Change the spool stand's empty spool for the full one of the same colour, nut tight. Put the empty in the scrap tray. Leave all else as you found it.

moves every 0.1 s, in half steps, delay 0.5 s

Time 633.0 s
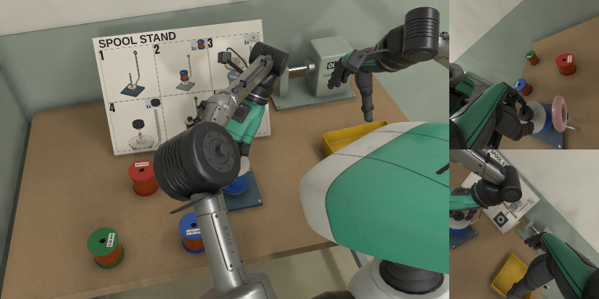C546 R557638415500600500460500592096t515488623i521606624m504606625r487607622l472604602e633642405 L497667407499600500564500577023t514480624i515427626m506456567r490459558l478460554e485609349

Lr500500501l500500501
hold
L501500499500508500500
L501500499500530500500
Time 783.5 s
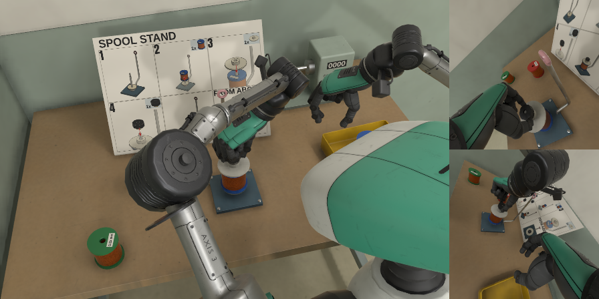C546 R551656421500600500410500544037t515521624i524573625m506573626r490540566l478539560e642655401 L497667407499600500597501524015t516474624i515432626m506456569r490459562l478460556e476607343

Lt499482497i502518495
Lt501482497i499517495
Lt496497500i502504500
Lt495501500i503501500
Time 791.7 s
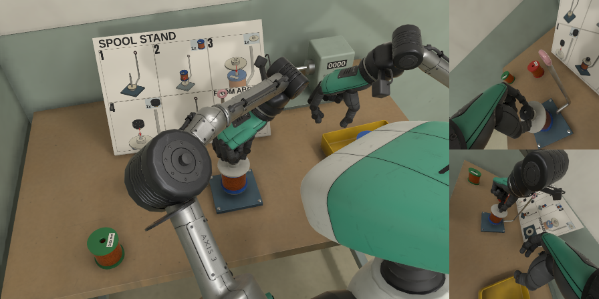C546 R551656421500600500410500544037t515521624i524573625m506573626r490540566l478539560e642655401 L497668407499600500597501524014t510473624i521434626m506456569r490459562l478460556e476607343

Lt496503500i502498500
Lt503506500i497494499
Lt511509500i489492500
Lt517508500i483492500
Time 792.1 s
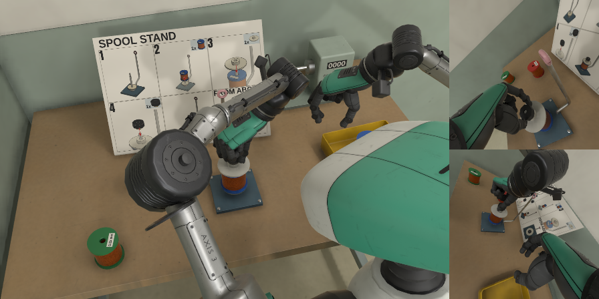C546 R551656421500600500410500544037t515521624i524573625m506573626r490540566l478539560e642655401 L497668407499600500597501524005t501467624i530438626m506456569r490459562l478460556e476607343

Lt516504500i486497500
Lt509498499i492503499
Lt504490498i499511498
Lt501485497i501515497
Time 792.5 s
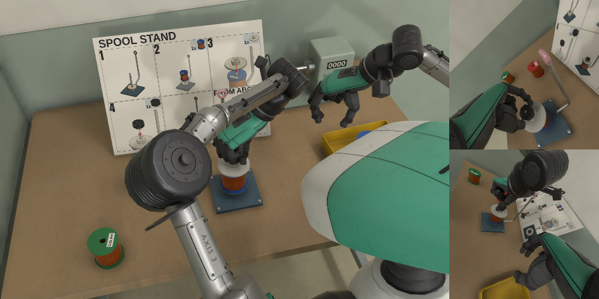C546 R551656421500600500410500544037t515521624i524573625m506573626r490540566l478539560e642655401 L497668407499600500597501524009t498470624i532436625m506456569r490459562l478460556e476607343

Lt498486497i502515497
Lt497486497
Lt497486497i504515496
Lt496485497i505515496
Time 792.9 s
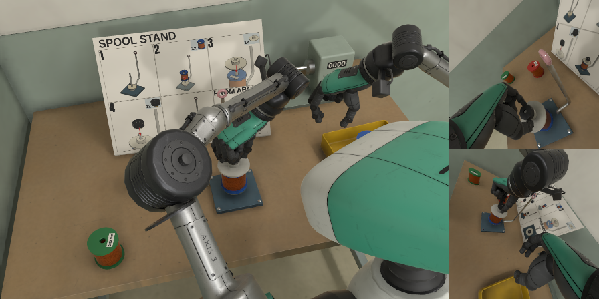C546 R551656421500600500410500544037t515521624i524573625m506573626r490540566l478539560e642655401 L497668407499600500597501524019t516476624i515430625m506456569r490459562l478460556e476607343

Lt495484497i505516496
Lt495483497i504516496
Lt497482497i503517496
Lt499482497i502518495
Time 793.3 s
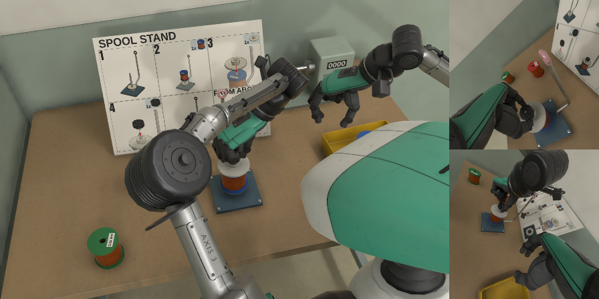C546 R551656421500600500410500544037t515521624i524573625m506573626r490540566l478539560e642655401 L497668407499600500597501524015t515474624i515433625m506456569r490459562l478460556e476607343

Lt501482497
Lt496497500i503504500
Lt495501500i503501500
Lt496502500i504499500
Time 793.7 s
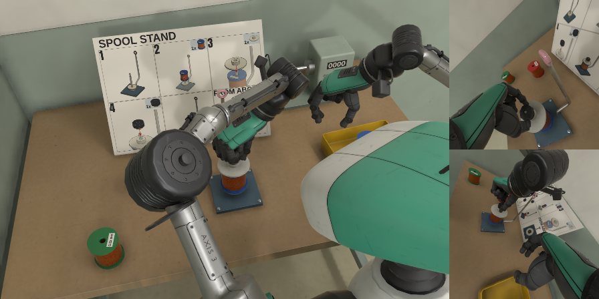C546 R551656421500600500410500544037t515521624i524573625m506573626r490540566l478539560e642655401 L497667407499600500597501524013t508472624i523434626m506456569r490459562l478460556e476607343

Lt500505500i499497499
Lt508508500i492493499
L500500500t515509500i485492500
Lt518506500i484494500
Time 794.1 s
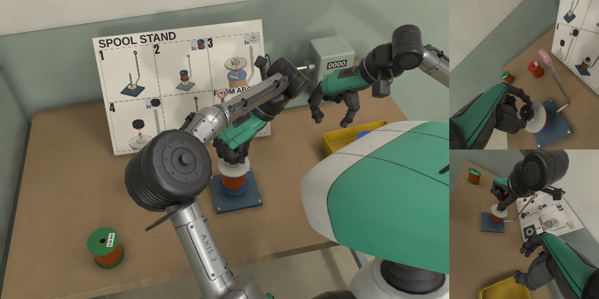C546 R551656421500600500410500544037t515521624i524573625m506573626r490540566l478539560e642655401 L497668407499600500597501524005t500467624i531438626m506456569r490459562l478460556e476607343

Lt512501500i490500500
Lt506493499i497508499
Lt502486498i501514498
Lt501485497i502515497
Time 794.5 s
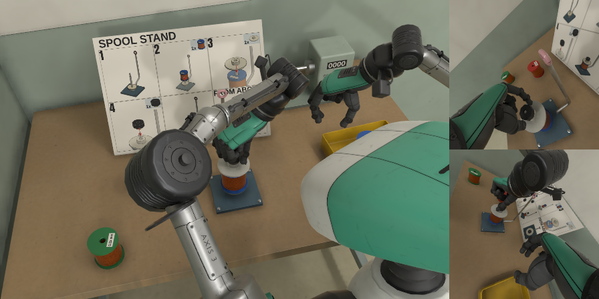C546 R551656421500600500410500544037t515521624i524573625m506573626r490540566l478539560e642655401 L497668407499600500597501524012t500472624i530434625m506456569r490459562l478460556e476607343

Lt497486497
Li502514496
Lt496485496i504515496
Lt495484497i505515496
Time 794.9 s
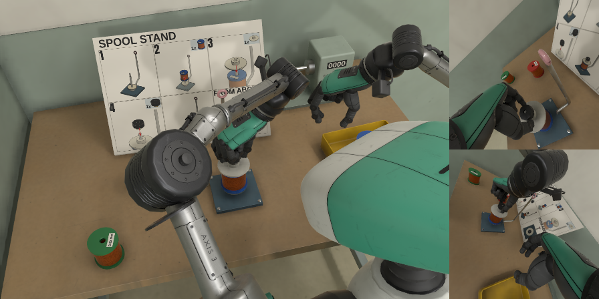C546 R551656421500600500410500544037t515521624i524573625m506573626r490540566l478539560e642655401 L497668407499600500597501524017t517476624i515431625m506456569r490459562l478460556e476607343

Lt495483497i505516496
Lt496482497i504517496
Lt498482497i502517496
Lt500482497i500517495
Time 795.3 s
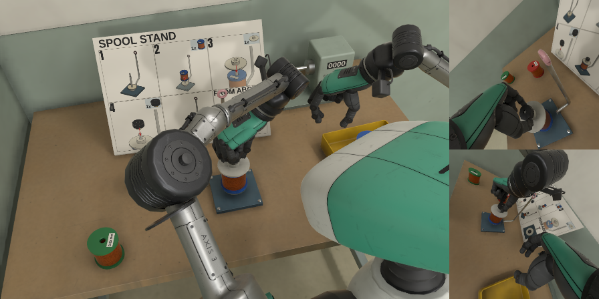C546 R551656421500600500410500544037t515521624i524573625m506573626r490540566l478539560e642655401 L497668407499600500597501524015t515474624i516433626m506456569r490459562l478460556e476607343

Lt502483497i497517495
Lt496499500i504502500
Lt495502500i504499500
Lt497504500i502498499
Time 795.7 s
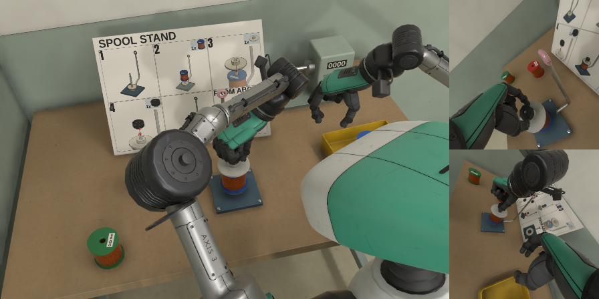C546 R551656421500600500410500544037t515521624i524573625m506573626r490540566l478539560e642655401 L497668407499600500597501524011t505471624i526435626m506456569r490459562l478460556e476607343

Lt504507500i495494500
Lt513509500i488492500
Lt518508500i484493500
Lt515503500i487498500
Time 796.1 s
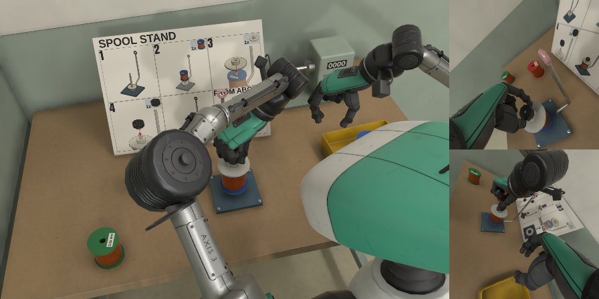C546 R551656421500600500410500544037t515521624i524573625m506573626r490540566l478539560e642655401 L497668407499600500597501524006t499467624i532438626m506456569r490459562l478460556e476607343

Lt508496499i494504499
Lt503488498i499512498
Lt501484497i502515497
Lt497486497i502515497
